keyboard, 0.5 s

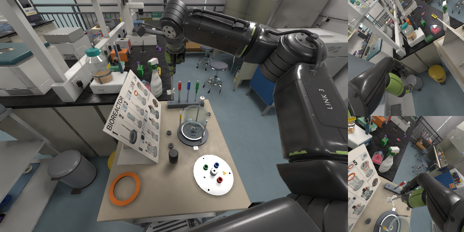R -9 258 516, -1 100 1, 6 -1 100, 0, tips 15 38 124, 24 51 125, 6 51 125, -9 41 59, -21 41 54. L -475 158 207, -1 100 0, 26 0 -97, 32, tips 15 -23 124, 21 -71 125, 4 -70 125, -12 -71 121, -27 -72 109. Base. Head -15 46. Camera 583, 0 72 69, 100 0 0

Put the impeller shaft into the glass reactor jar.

R> d69 r23 s66 e11
